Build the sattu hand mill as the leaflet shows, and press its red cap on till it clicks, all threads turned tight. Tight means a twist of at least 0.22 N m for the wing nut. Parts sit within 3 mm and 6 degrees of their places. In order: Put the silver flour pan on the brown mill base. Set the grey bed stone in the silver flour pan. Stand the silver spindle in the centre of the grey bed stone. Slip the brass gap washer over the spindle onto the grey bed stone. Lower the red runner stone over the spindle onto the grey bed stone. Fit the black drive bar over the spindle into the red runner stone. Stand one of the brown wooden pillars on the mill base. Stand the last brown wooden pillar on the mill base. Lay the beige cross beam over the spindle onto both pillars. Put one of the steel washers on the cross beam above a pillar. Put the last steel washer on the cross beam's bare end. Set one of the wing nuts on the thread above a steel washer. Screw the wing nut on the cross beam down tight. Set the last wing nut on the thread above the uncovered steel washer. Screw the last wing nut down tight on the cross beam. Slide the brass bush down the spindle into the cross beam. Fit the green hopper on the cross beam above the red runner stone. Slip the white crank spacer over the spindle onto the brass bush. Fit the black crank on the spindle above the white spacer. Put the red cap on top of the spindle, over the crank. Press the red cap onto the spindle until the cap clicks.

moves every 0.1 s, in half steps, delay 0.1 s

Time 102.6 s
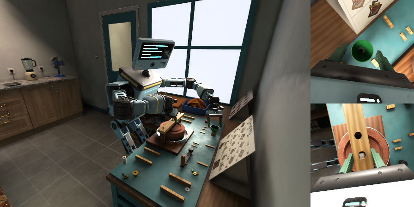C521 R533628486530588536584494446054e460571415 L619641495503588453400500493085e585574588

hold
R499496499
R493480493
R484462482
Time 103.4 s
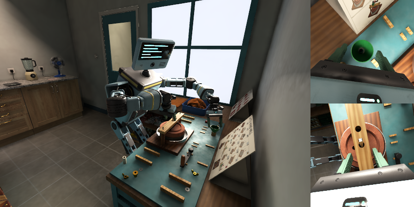C521 R528617478527590533584494446059e451567413 L619641495503588453400500493085e585574588

R443496415490500510500
R443508412490500510500
R443520412490502510497
R445524414490502510495e434516504
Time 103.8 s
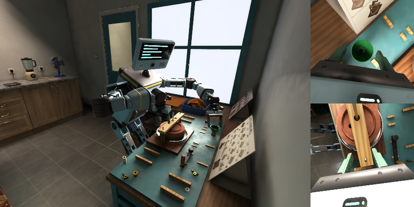C521 R515615460522594526584496447056e434568412 L619641495503588453400500493085e586574588

R446528415490500510500e439512507
R446528415489500509497
R446532415489500509500
R446532415490500510500
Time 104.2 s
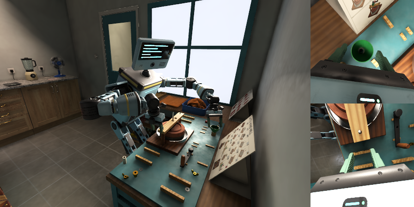C521 R503621441515597519584497446048e419571413 L619641495503588453400500493085e585574588

R447534417490500510500
R450540420489500509496
R452548424489502509500
R453558428489502509500
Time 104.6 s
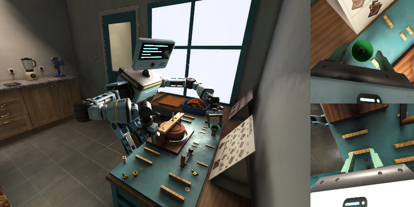C521 R491629422509599512585499447044e409575416 L619641495503588453400500493085e585574588

R459568436489500509500
R466578446489500509500
R479580465490500507500
R489578480493500507500
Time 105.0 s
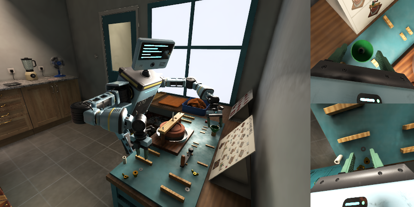C521 R482644408502600504584500446044e405578417 L619641495503588453400500493085e585574588

R496562493496500504500
R499544499
R500522500
hold
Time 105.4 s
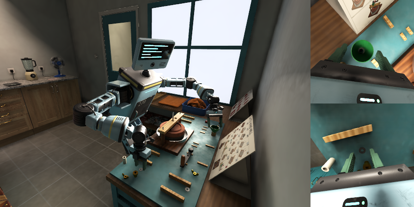C521 R480658406499600501584501446044e408581416 L619641495503588453400500493085e585574588

hold
R501512501e507494496
R501522501
R503516500
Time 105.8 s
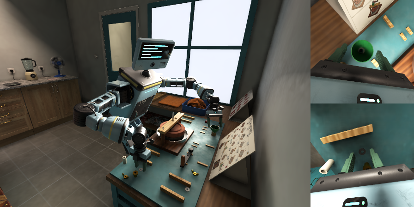C521 R480660406499600501584501446044e408580416 L619641495503588453400500493085e585574588

hold
hold
R499502501500500500460
R499502501500500500460
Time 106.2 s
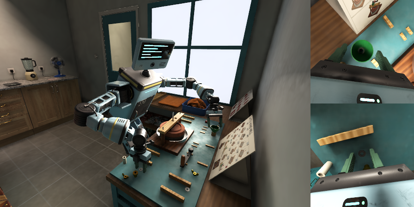C521 R481662406499600500584501446044e409580416 L619641495503588453400500493085e585574588

R500504500500500500460
R500502500500500500470
hold
hold
R500500500
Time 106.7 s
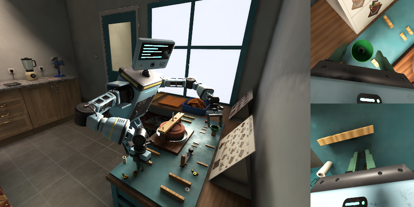C521 R481662406499600500584501446019e409580416 L619641495503588453400500493085e585574588

R501480501
R506454508
R517432525
R530422544
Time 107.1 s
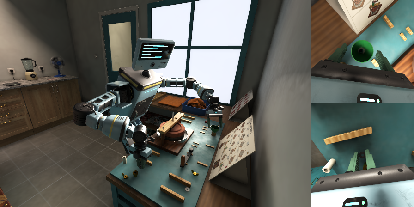C521 R482655407500600500584501446019e408580416 L619641494503588453400500493085e585574588

R538422558
R544428564
R545432568
R548436571e554474486
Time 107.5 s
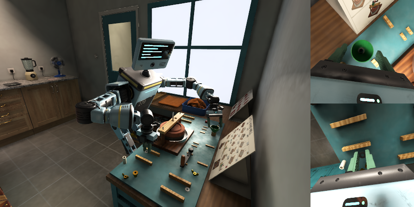C521 R490638420499600500584500446019e413577415 L619641495503588453400500493085e585574588

R550438572e564470487
R550440572e569468493
R550444575e572462496
R551448576
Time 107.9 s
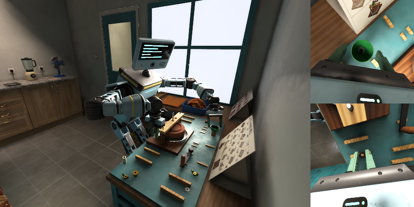C521 R501624436499600500584501446019e426570412 L619641495503588453400500493085e585574588

R551456576
R550468575
R538498555
R523522531
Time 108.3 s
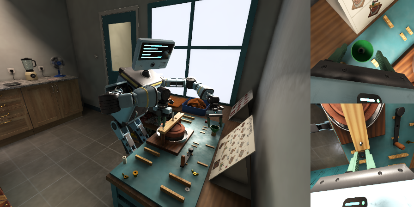C521 R512616453499600500584501447019e444563413 L619641495503588453400500493085e585574588

R509522511
hold
hold
hold
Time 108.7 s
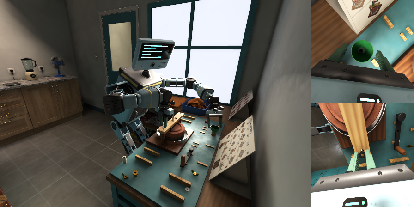C521 R514619455499600500584501446019e449564414 L619641494503588453400500493085e585574588

R501498504
R503498506499500501500
R503500506
hold
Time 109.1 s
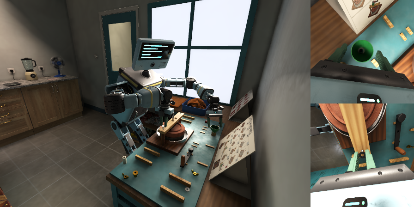C521 R514619456499600500584501446019e450563414 L619641495503588453400500493085e585574588

R500510500
R499518499
hold
R500504500
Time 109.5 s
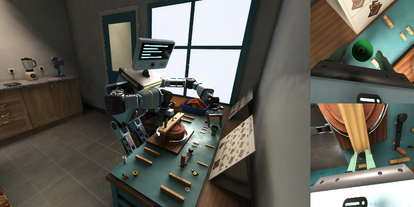C521 R514622456499600500584501446019e451564414 L619641495503588453400500493085e585574588

hold
hold
R500512500
R500522500
R500516500
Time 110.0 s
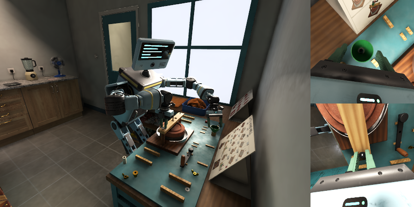C521 R514624456499600500584501446019e451565414 L619641495503588453400500493085e585574588

hold
hold
R500500500500500500515
hold
hold
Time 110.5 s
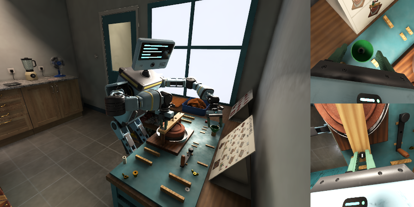C521 R514625456499600500584501446025e451566413 L619641495503588453400500493085e585574588

hold
R500498500
R500480500e500486503
R501460499500504500500e499476504
R504458490501518499500e492478503
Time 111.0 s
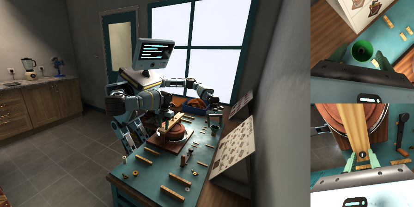C521 R514623456499600500584501446034e451565414 L619641495503588453400500493085e585574588

R506468480501530499500
R510478470503534497500
R514488463503536497500
R515498459501536499500
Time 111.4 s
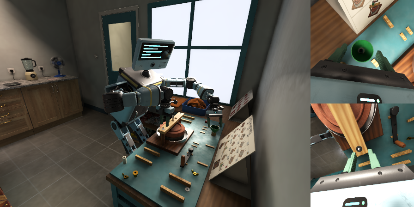C521 R516615452500600501573500431034e448562414 L619641495503588453400500493085e585574588

R514504458501536499503
R513506459503536497500
R514506460501536496500
R514508460500534497500
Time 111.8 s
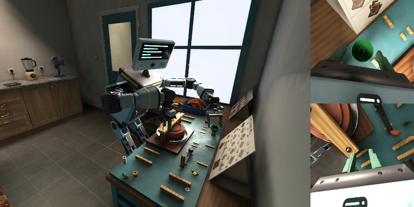C521 R519616443502600502551501414037e446563413 L619641495503588453400500493085e585574588

R514510460500534497500
R514512460501536496500e494498500
R514512460501536496500e493502499
R514510460499534496500e499508499
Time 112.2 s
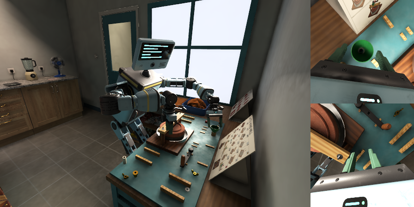C521 R522618434505600502525501403037e445564413 L619641495503588453400500493085e585574588

R514514460500534497500e499506499
R514512460500536497500
R514512460499536496503
R514516460499534496500
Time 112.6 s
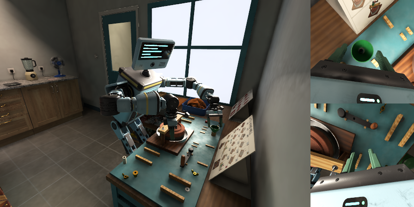C521 R525620425508600500498500400037e445565413 L619641494504588453400500493085e585574588

R513514459499534496500
R514512460499536496500
R514512460500536497500
R513514459499534499500
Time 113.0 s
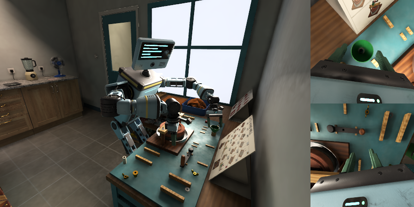C521 R528624416510599497471500404040e446567413 L619641494503588453400500493085e585574588

R513514459497534497500
R513512462497536497500
R513514462497536497500e513498501
R511514460497534497500
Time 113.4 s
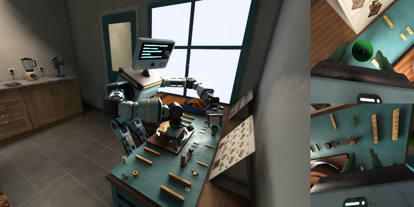C521 R531627407511599493446500416040e448568413 L619641495503588453400500493085e585574588

R513514459497534497503
R513514459497536497500
R511516460497536497500
R513516462497534497500
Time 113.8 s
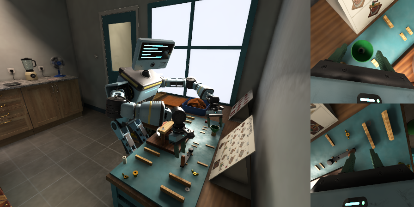C521 R534630398510599488426499433043e452569413 L619641495503588453400500493085e585574588

R513518462497534497500
R511520463496536499500
R510520462496536499500
R511520463496534499500
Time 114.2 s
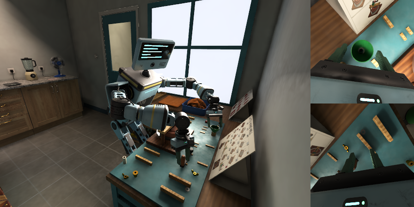C521 R537634390507598483410499456043e457571414 L619641495503588453400500493085e585574588

R510522465496534499500
R508524466496536499500
R508526466496536499500
R508530469496536499500
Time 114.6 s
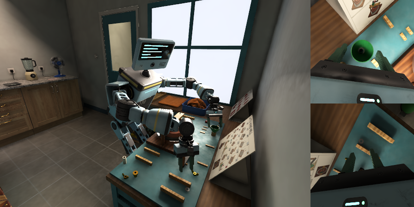C521 R539639382503598479402499482043e464573416 L619641495503588453400500493085e585574588

R507532473496534499500
R506536477496534501500
R503538480496536501500
R503540486497534500500
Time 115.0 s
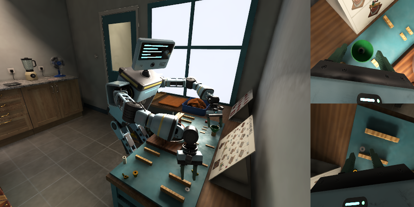C521 R540646376497597476400499509043e472578419 L619641495503588453400500493085e585574588

R500542492497528500500
R500542497497516500500
R500538500
R500524500
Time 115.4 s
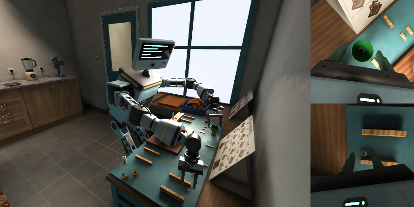C521 R541655373492597475404500529043e479584423 L619641495503588453400500493085e585574588

R500508500500500500500
R500500500
hold
R500502500
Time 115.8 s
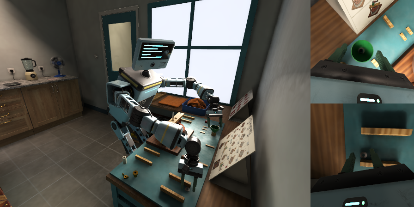C521 R541658374492596475404500530043e480586424 L619641495503588453400500493085e585574588

R499512501
R497522503
R499516501
R500504500
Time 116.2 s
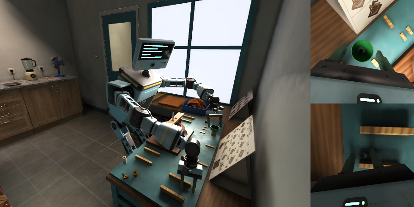C521 R540661374492596475404500530043e480587424 L619641495503588453400500493085e585574588

R500502500500500500460
R500502500500500500460
R500502500500500500464
hold
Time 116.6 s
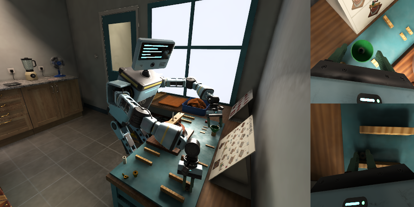C521 R540661374492596475404500530020e480587424 L619641495503588453400500493085e585574588

R500498500
R500478500
R500452500500498500500
R503426511500488500500e477448483
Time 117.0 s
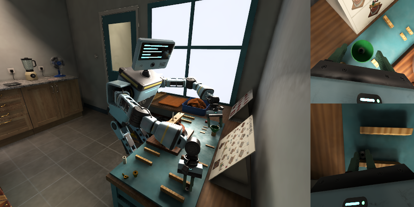C521 R540658374492596475404500529019e479586423 L619641494503588453400500493085e585574588

R504412527500478500500
R504414549501474501500
R507428569501470501500
R510444586500470500500
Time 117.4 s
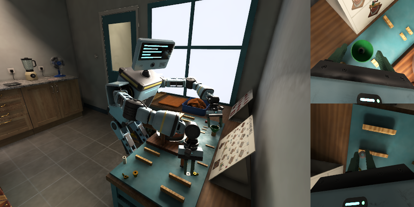C521 R541640382496596474401499513019e472574419 L619641495503588453400500493085e586574588

R510456598501470499500
R510466600503470500500
R512472602501470501500
R512476605501470501500e503476503
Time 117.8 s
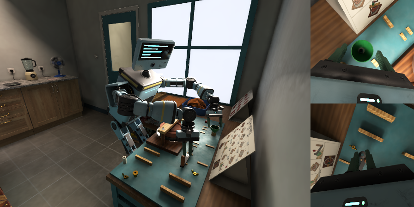C521 R543630403502597474401500490019e465567417 L619641495503588453400500493085e586574588

R513480606501468501500e509476508
R512480605500468500500
R510482606500470500500
R512478605503470500500
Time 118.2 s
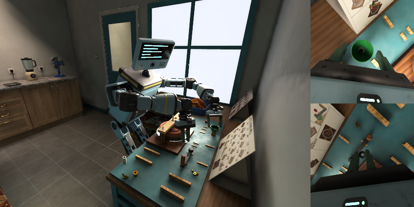C521 R546626427508596475406499466019e467563419 L619641495503588453400500493085e585574588

R512480605501470501500
R512480605500470500500e531480520
R510480606500468500500e537476525
R510478606501470501500
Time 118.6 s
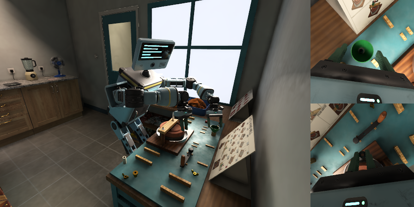C521 R548621450514597478417499445019e473559422 L619642495503588453400500493085e585574588

R512478605503470500500
R510480603501470499500
R512478605500468500500
R510480606500468500500
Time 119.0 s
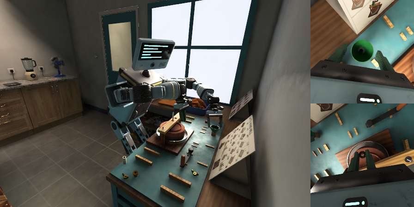C521 R550616474519597482432500427019e483555429 L619641494503588453400500493085e585574588

R510482606500470500500e548478551
R510484606500470500500
R509490607501470501500
R509502605503470500500
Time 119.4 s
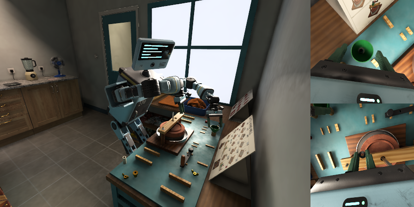C521 R552612497522597487451499413019e494551441 L619641495503588453400500493085e585574588

R510514595501472499500
R506528565500478500500
R503536534500484500500
R501524513
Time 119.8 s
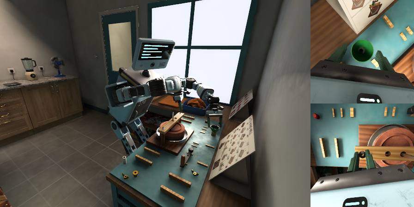C521 R554616515524597492469499405019e504553452 L619641495503588453400500493085e585574588

hold
hold
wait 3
R500500497
hold
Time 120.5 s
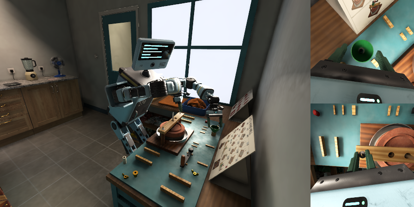C521 R554618516524597492470500405019e505555453 L619641494503588453400500493085e585574588

hold
hold
R497500503499500493500
R493502504497498489500
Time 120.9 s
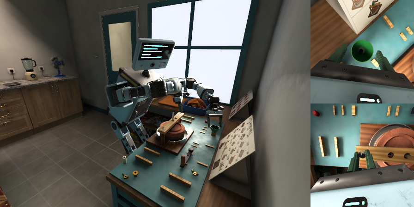C521 R554618516525597492470500405019e504555452 L619641495503588453400500493085e585574588

hold
R499502501500500497500
R500508500
R500516500
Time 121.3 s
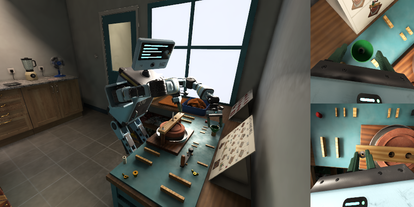C521 R553619516530595491471500404019e504554452 L619641495503588453400500493085e585574588

R500514500
hold
R500500500
hold
R500500500
R500510500
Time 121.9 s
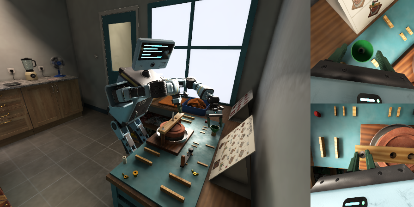C521 R553621516529595491471500404019e504556452 L619641495503588453400500493085e585574588

R500520500499502501500
R500516500
hold
hold
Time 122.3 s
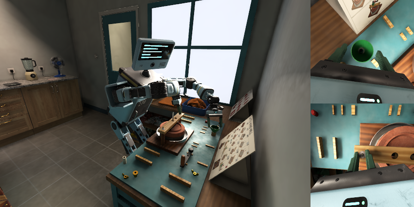C521 R553624516529595490470500405019e505557453 L619641495503588453400500493085e585574588

R500502500500500500515
hold
hold
R501502501
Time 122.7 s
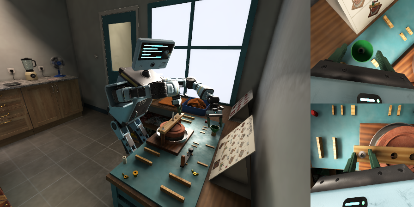C521 R553624516529595490470500405034e505557452 L619641494503588453400500493085e585574588

R501498501
R501480501e496484501
R501458493e489472497
R501452465500504500500
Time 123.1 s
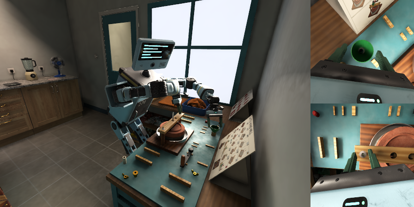C521 R553621516529595491470500405034e505556453 L619641495503588453400500493085e585574588

R503460432500510500500
R507480411501512499500
R505500401500512500500
R504514400500512500500
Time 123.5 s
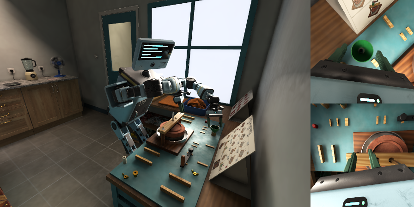C521 R554614501529595489463500407034e498552444 L619641494503588453400500493085e585574588

R505520401499512499497
R505524401499510499497e455514455
R505524401500510500500
R505524398499512499500
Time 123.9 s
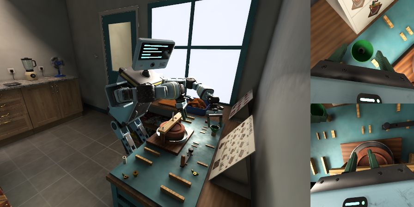C521 R555619478528595486456500410031e487556432 L619641495503588453400500493085e585574588

R504526400499512499500
R504524402500512500500
R505524401500512500500
R505524401499512499500e467516479
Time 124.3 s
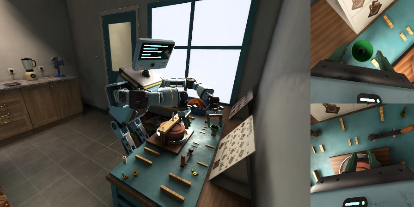C521 R556624456527595484448500415031e478561424 L619641495503588453400500493085e585574588

R505526401499512499500e472510483
R505524404499510499500e479516487
R504526402499510499500e482522487
R505526401499512499500e484518490
